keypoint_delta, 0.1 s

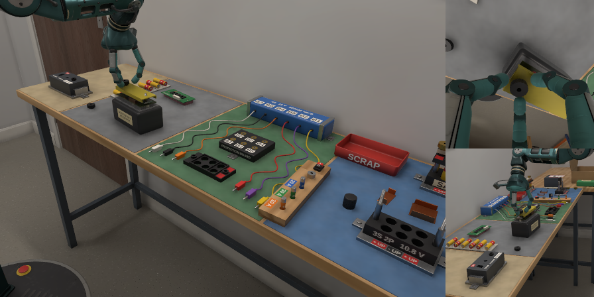R -283 347 1018, 4 100 -4, 74 -6 -67, 35, tips 0 -26 153, 23 13 152, -22 13 153. Base. Camera 1272, 1 49 87, 100 -2 0

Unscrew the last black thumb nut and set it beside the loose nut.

R501500501513500514482500480t500500500i501500500m500500500 B500500500
